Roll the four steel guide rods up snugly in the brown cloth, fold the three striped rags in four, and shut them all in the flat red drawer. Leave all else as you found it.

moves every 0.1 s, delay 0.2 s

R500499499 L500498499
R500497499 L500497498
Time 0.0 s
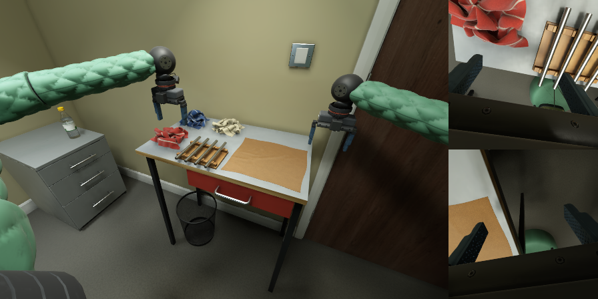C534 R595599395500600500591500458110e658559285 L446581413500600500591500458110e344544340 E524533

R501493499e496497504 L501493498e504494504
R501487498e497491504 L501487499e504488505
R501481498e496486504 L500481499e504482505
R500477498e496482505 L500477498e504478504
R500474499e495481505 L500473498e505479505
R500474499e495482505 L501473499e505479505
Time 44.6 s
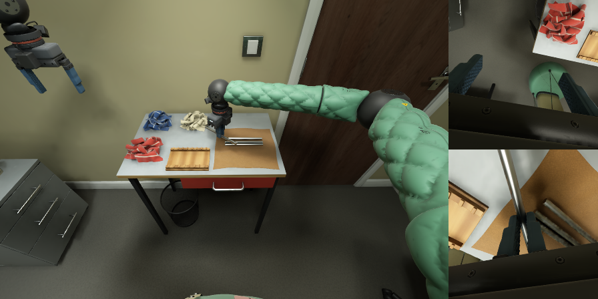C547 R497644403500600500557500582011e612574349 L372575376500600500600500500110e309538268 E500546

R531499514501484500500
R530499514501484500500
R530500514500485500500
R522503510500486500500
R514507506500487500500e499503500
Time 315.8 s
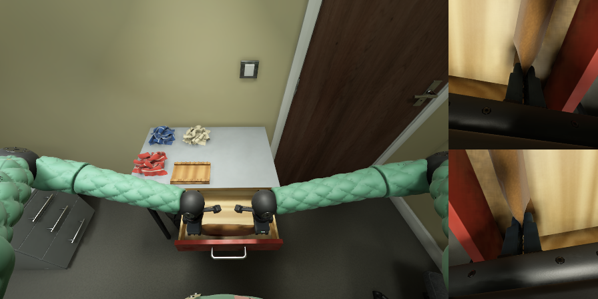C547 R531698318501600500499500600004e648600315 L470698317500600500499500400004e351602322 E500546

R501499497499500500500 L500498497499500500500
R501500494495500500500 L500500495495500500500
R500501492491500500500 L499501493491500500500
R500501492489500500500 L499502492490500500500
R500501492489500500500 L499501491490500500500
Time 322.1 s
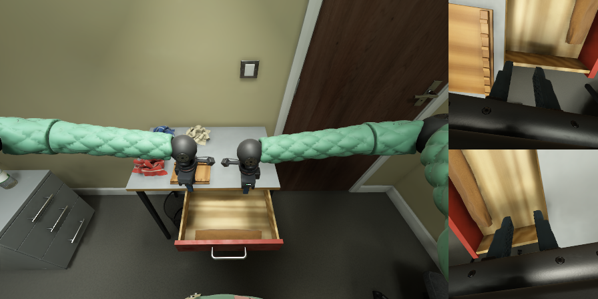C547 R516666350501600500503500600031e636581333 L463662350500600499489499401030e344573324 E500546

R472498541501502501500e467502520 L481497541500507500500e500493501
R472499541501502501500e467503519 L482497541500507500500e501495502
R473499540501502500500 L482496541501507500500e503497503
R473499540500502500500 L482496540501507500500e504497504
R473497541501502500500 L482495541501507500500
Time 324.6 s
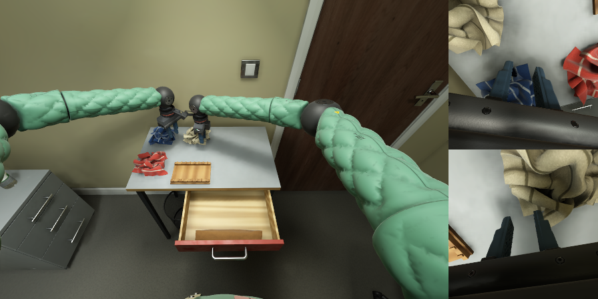C547 R469673424500600500518500598031e573587356 L432663423500600500443500418030e353568331 E500546

R502497498 L503497498
hold
hold
hold
R501509505500497500496
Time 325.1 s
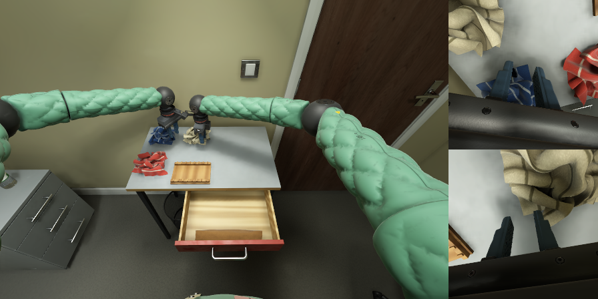C547 R470673424500600500518500598031e573587356 L433663423500600500443500418030e353568331 E500546

R502517510500495500500e479511499
R502516508500496500500
R501508504
R500505500
R501504500
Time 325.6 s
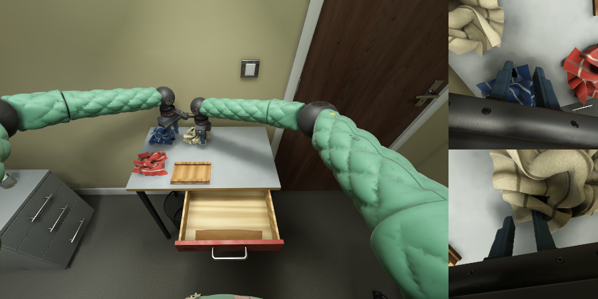C547 R470679427500600500513500599027e570589355 L433663423500600500443500418030e354568331 E500546

R501502500
hold
hold
hold
R501499499
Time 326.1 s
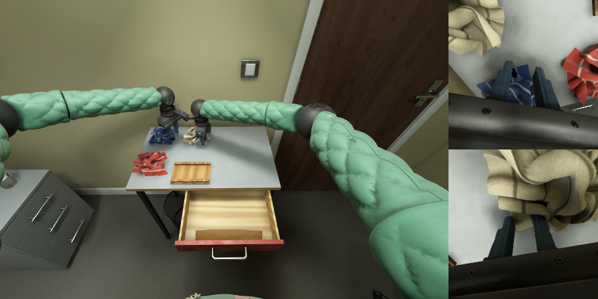C547 R470681428500600500512500599027e569590355 L433663423500600500443500418030e353568331 E500546

R501500499
R501501499
R501502499
hold
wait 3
R501501499500500500495
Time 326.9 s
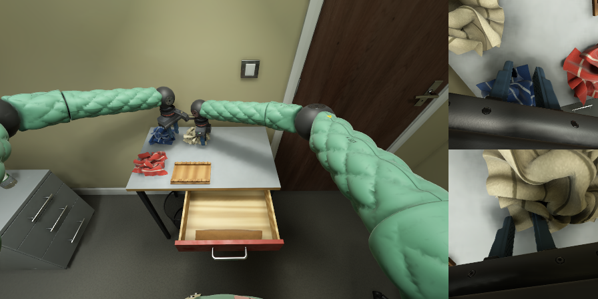C547 R470681428500600500513500599026e569590356 L433663423500600500443500418030e354568332 E500546

hold
hold
hold
R501501497499500501495
hold
R501501498
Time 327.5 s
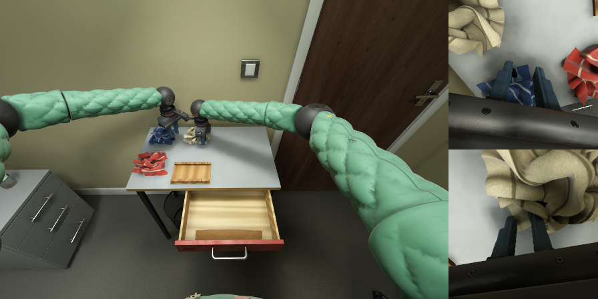C547 R470681428500600501513499599017e569590355 L433663423500600500443500418030e354568332 E500546

R501501498500500500500
R501501498500500500495
hold
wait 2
R501501498499500500497
hold
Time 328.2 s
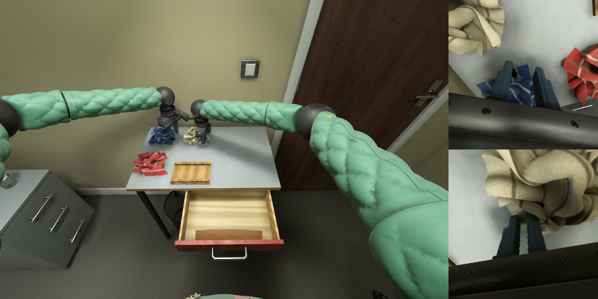C547 R470681428500600501513499599012e569590355 L433663423500600500443500418030e354568332 E500546

hold
hold
R501502498500500500495
hold
R501501497
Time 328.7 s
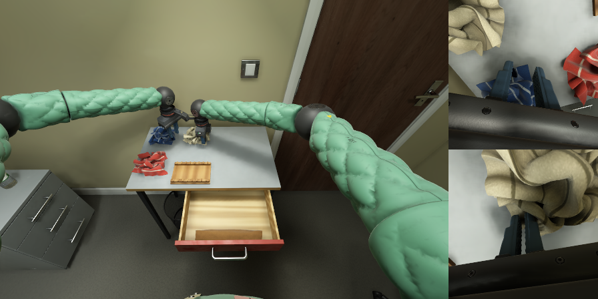C547 R470681428501600501513499599000e569590355 L433663423500600500443500418030e354568332 E500546

hold
hold
hold
hold
hold
hold
R501502498
hold
R501501498
hold
hold
hold
hold
hold
R501502498
hold
R501501498
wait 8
R501502498
hold
R501501498
hold
hold
hold
hold
hold
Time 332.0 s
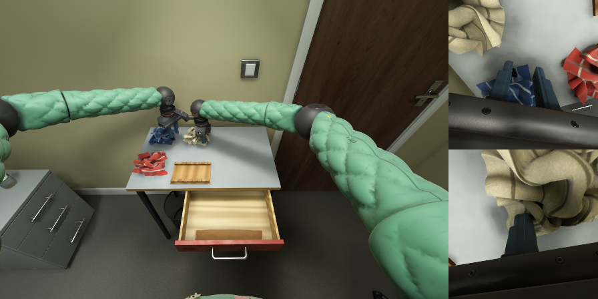C547 R470681428501600501513499599000e569590355 L433663423500600500443500418030e354568332 E500546

hold
hold
hold
R501502498
hold
R501501498
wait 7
R501502498
hold
R501501498
hold
hold
R501496498
R501495498499500502514
R501496498502500502500
R501498498505500501528
R500498498507500500500
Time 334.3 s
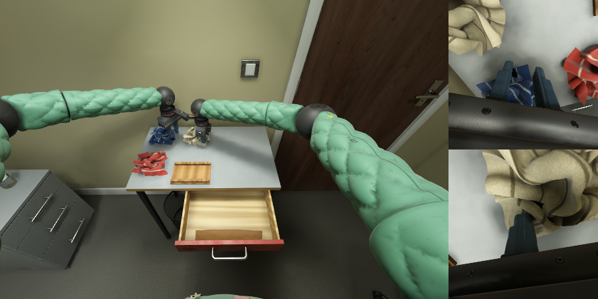C547 R470680428499600501513499599011e571590355 L433663423500600500443500418030e354568331 E500546

R500499498507500500500
R500500498
R501501499
R501501499
hold
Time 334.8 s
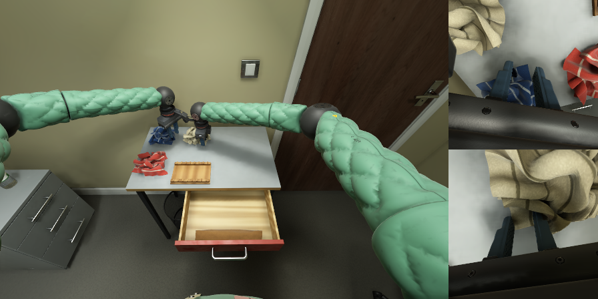C547 R469681427499600510512490599028e573590355 L433663423500600500443500418030e353568331 E500546

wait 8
R503500496
R504500493
R505501491
R504501490
R504501490
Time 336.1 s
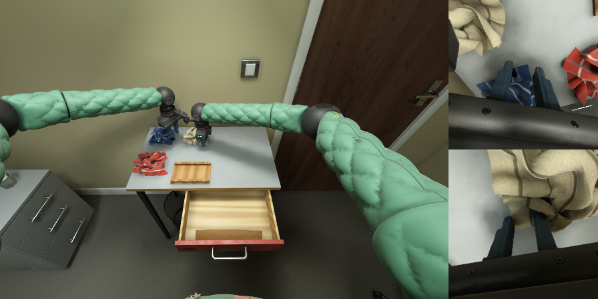C547 R470681425499600510512490599028e575590355 L433663423500600500443500418030e354568331 E500546

R504501490
R505501490
R505501490
R505501490
R505501490
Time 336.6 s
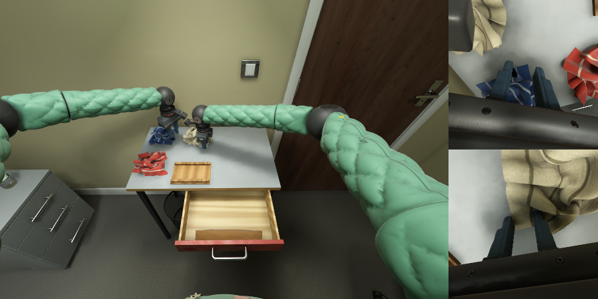C547 R472681421499600510513490599028e579590354 L433663423500600500443500418030e353568332 E500546

R504501490
R504501491
R503501493
hold
hold
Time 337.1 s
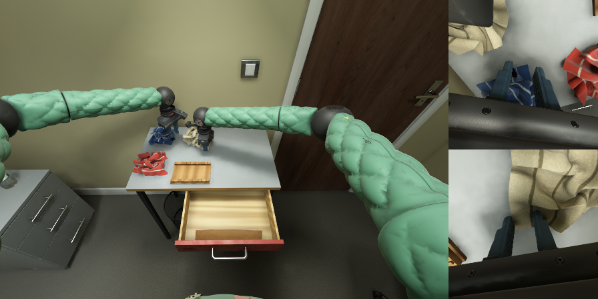C547 R474681417499600510512490599028e582590354 L433663423500600500443500418030e353568332 E500546

hold
R502500499498501500496
R502499499495502499500
R502500500493504499500
R501500500494504500500
R501500499496502500500
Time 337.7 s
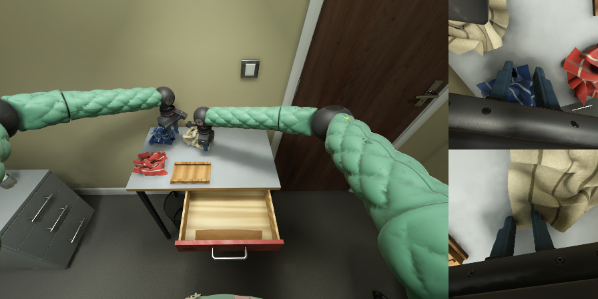C547 R474681417500600505514495599024e580591354 L433663423500600500443500418030e353568332 E500546

R501500499499501500500
hold
hold
hold
hold
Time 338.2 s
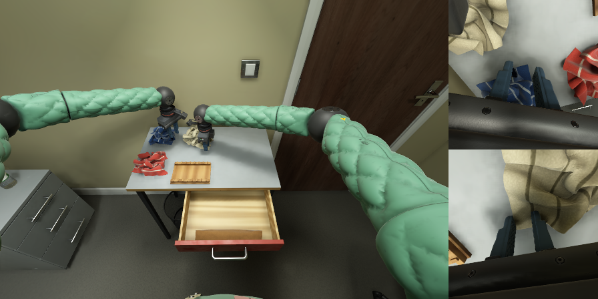C547 R474681418500600500518500598024e579592354 L433663423500600500443500418030e353568332 E500546

R501501498
hold
R501502499
hold
hold
hold
R501501498
hold
hold
hold
R501502499
R501502499500500500495
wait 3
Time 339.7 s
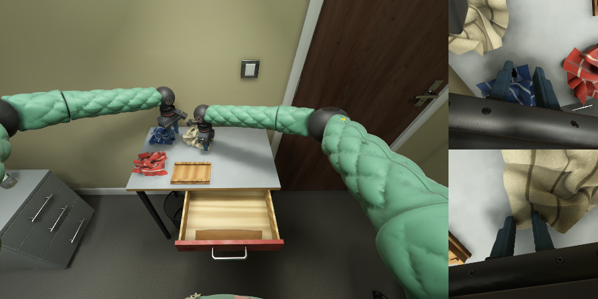C547 R474681418500600500518500598024e579592354 L433663423500600500443500418030e353568332 E500546

hold
hold
R501502498500500500496
hold
hold
hold
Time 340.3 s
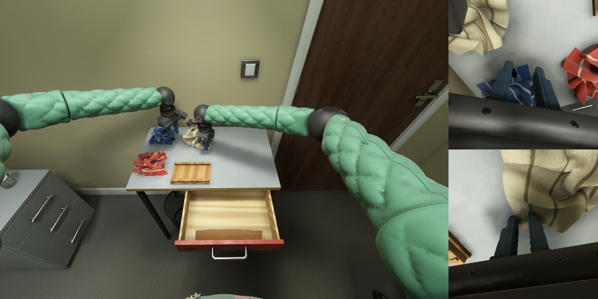C547 R474681418500600500518500598016e579592354 L433663423500600500443500418030e353568332 E500546

R501502498500500500495
hold
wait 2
R500502498500500500497
R500502498500500500497
hold
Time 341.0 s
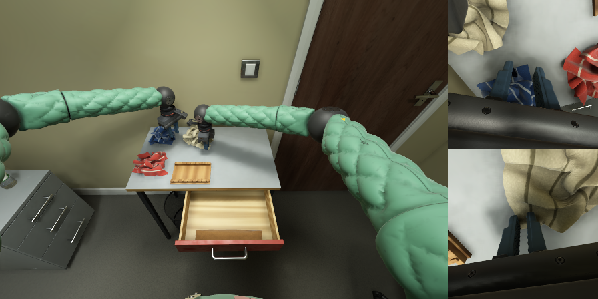C547 R474681418500600500518500598009e579592354 L433663423500600500443500418030e353568332 E500546

hold
R501502498500500500495
hold
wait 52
L501504505500501500485
L502510510500501500470
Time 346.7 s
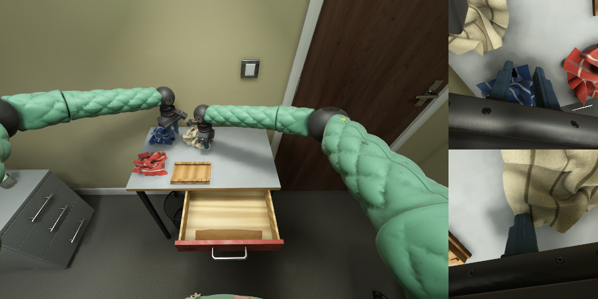C547 R474681418500600500518500598000e579592354 L433663423500600500443500418030e353568332 E500546

L503514512
L502513512
L501514510
L502517508
L503519507
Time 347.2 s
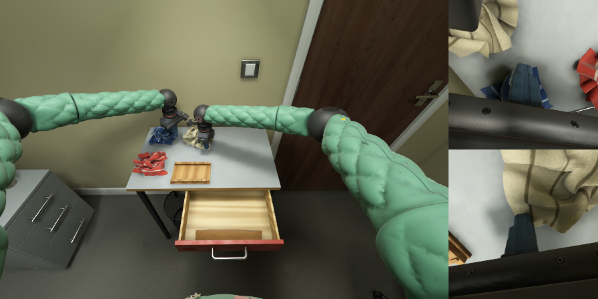C547 R474681418500600500518500598000e579592354 L433669429500600499442499419000e359573335 E500546

L503518506e518515509
L506514504e518513509
L508510503e517512508
L510505502e517508509
L511501501
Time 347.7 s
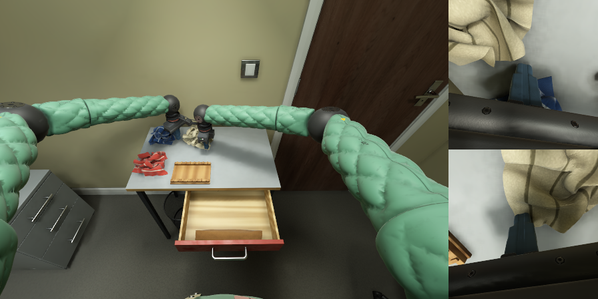C547 R474681418500600500518500598000e579592354 L435679433500600499442500419000e364578338 E500546

L512498501
L510499500
L506499500
hold
hold
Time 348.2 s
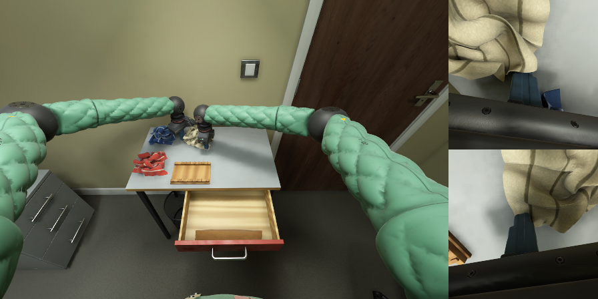C547 R474681418500600500518500598000e579592354 L440680434500600500442500419000e367578340 E500546

hold
R500501499
L501499499
R501500498 L501500499
R501500498 L501500499
L501500499
hold
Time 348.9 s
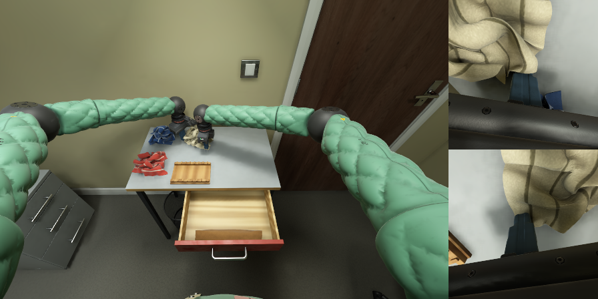C547 R474681418500600500518500598000e579592354 L440681434500600500442500419000e368579340 E500546

R502500497500499500500 L501500496500498500500
R504500495 L501500491500494500500
R507500494500498500500 L500500486500492500500
R508500493 L500500485500491500500
R508500492500498500500 L500500485500491500500
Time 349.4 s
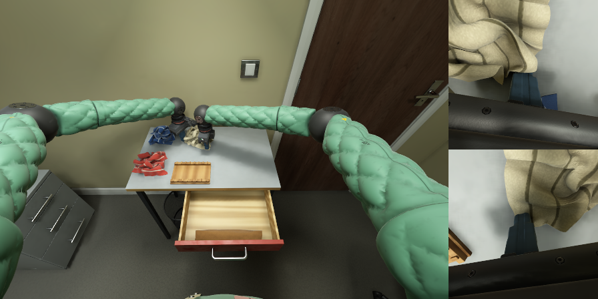C547 R475681416500600500517500599000e581592353 L440681431500600500448500415000e366579338 E500546

R508500492500498500500 L500500485500491500500
R508500493500498500500 L500500485500491500500
R507501493500498500500 L500500486500491500500
R507501493500498500500 L500500485500491500500
R508500493500498500500 L500500485500491500500
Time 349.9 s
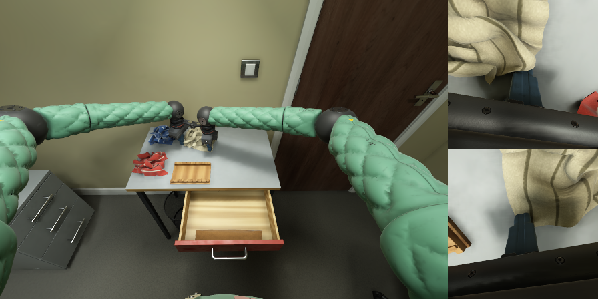C547 R479681413500600500513500599000e585592352 L440681424501600500462501407000e361579335 E500546

R508501492500498500500 L500500486500492500500
R508501492500498500500 L500500486499491500500
R508500492 L500500485499491500500
R508501493499498500500 L500500485500491501500
R508501493 L500500485500491501500
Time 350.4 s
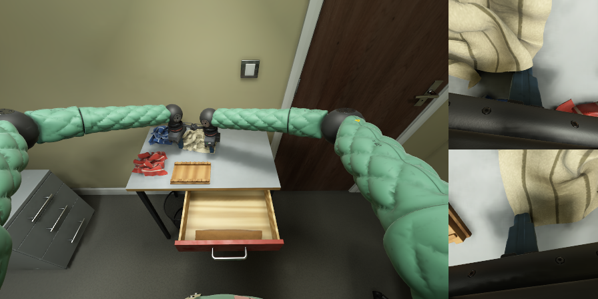C547 R482681410500600501510499599000e590592352 L440681417501600500478500402000e356579332 E500546

R508501492500498500500 L500500485500491500500
R506501493 L500500488499493500500
R504500496 L500500493
L501501497500499500500
hold
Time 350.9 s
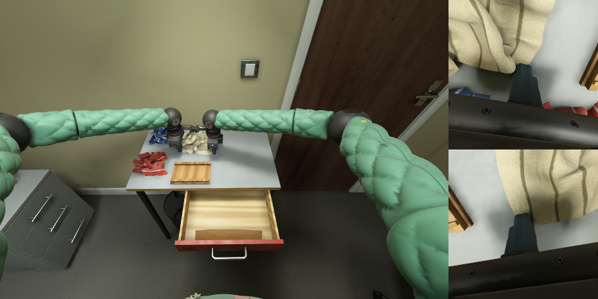C547 R485681408500600500508500600000e593592351 L439681412500600500490500400000e353580330 E500546

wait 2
R502501498
R506501497500499500500 L500500494
R510501494 L500500490500499500500
R512501493500499500500 L499500487500498500500
R512501492500499500500 L499500486500498500500
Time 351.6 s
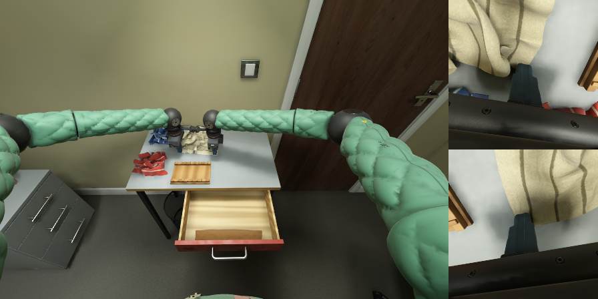C547 R486681407500600500507500600000e596592350 L439681410501600500491500400000e352580329 E500546

R513501493500499500500 L499500487500498500500
R513501493500498500500 L499500487499498501500
R512501492 L499500487499498501500
R512501493 L499501488500498500500
R509501495 L500501491
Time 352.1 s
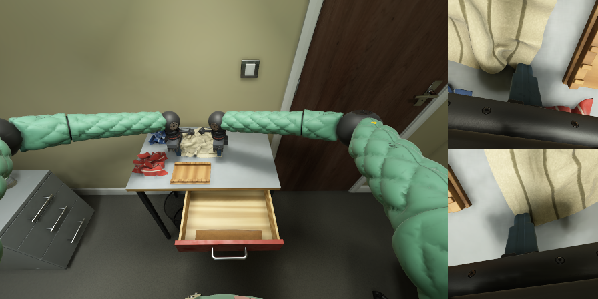C547 R492681404500600500505500600000e602592348 L438681404500600500494500400000e349580326 E500546

hold
hold
hold
R501498498500499500500 L501497499
R501495499500499500520 L501494500500500501520
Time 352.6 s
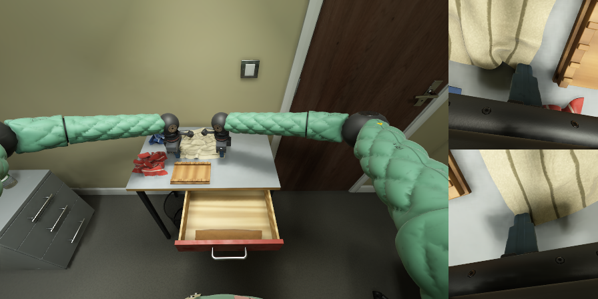C547 R494681403500600500505500600000e604592348 L438681402501600500496501400000e347580325 E500546

R501494502 L502493506
R501495506500499500538 L504494511500500500540
R501497508 L505496513
R501497507500500500500 L504498511
R501497504 L502498507
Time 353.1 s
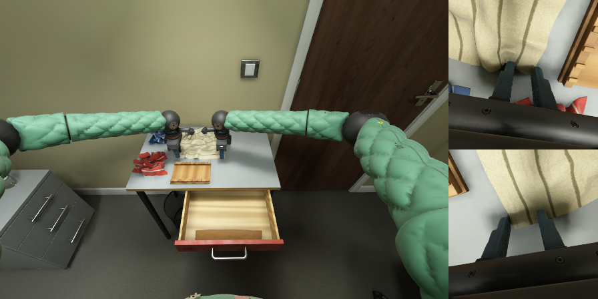C547 R495680405500600500503500600040e603591348 L439679406500600500496500400040e350580327 E500546

hold
hold
hold
hold
R501499499500498500500 L502498501500506501500
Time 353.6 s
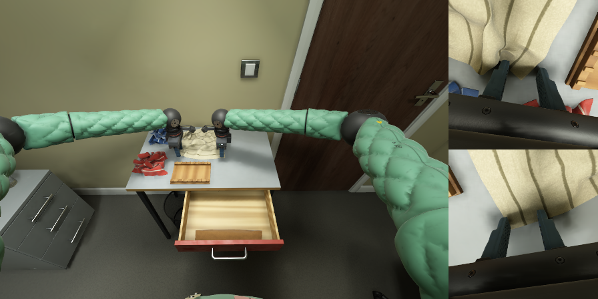C547 R495679406500600500503500600040e603590348 L440679408500600500496500400040e351580328 E500546

R501499499500496500500 L502498503500513501497e510500508
R501499499500495500500 L501498505500516500500
R501499498500495500497 L500498505500515500500
R500499498500495500500 L501498504500515500500
R500498498500495500500 L501498503500515500500
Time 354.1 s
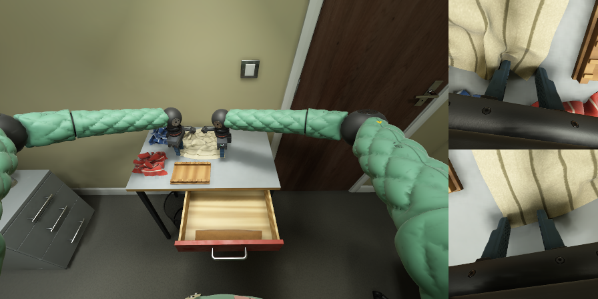C547 R495680406500600500497500600040e602590348 L440679410500600500475500403037e352579329 E500546

R501501498 L501501503500516500500
R501503499 L502504503501515500500
R501503499 L502503502501510500500e510502508
hold
L501498500500500501497
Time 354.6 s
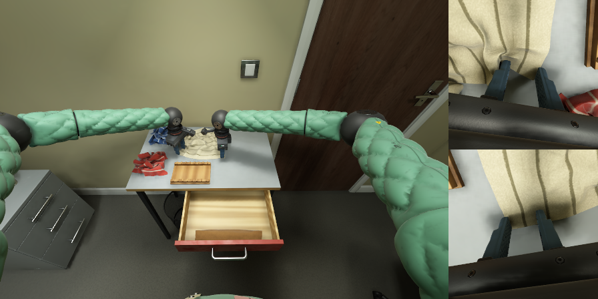C547 R495681406500600500492500600037e602591348 L440681412500600500452500413037e354579330 E500546

R501498499501499500497
R501498499500499500496 L501498499500500500500
R501498499500500500500e493501502
R500499499500500500503e494501501
Re493503501
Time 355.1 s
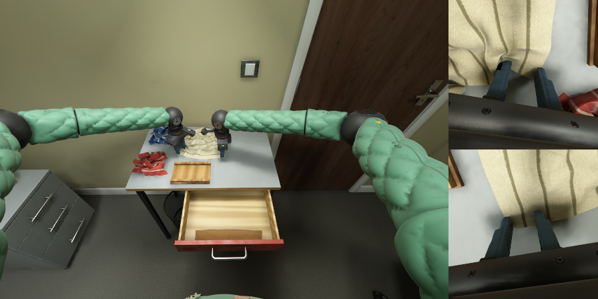C547 R495680406501600500491500600033e602590348 L440680412500600500451500413034e354578331 E500546

hold
R501498499 L501498499500500500503
L501498499500500500503
L500498499500500500503
R501500499 L500500498
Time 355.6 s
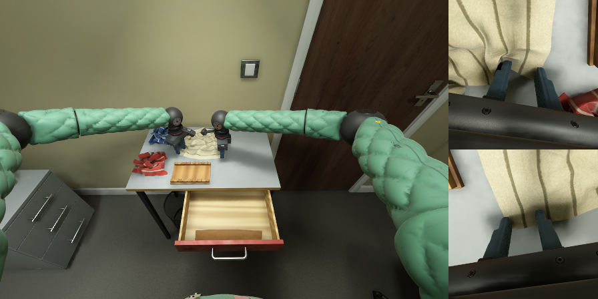C547 R495681406501600500491500600036e602590348 L440681412500600500451500413037e354578331 E500546

R501501499 L501501498
R501502499 L501502499
R501503499 L501502499500500500497
L501502499500500500496
hold
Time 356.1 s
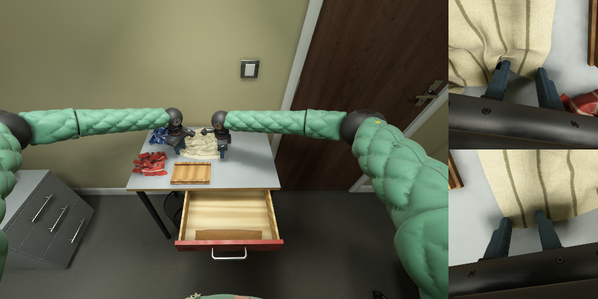C547 R495681406501600500491500600036e602591349 L440681412500600500451500413034e354579331 E500546

L501503499500500501503
hold
L501503499500500500500
hold
hold
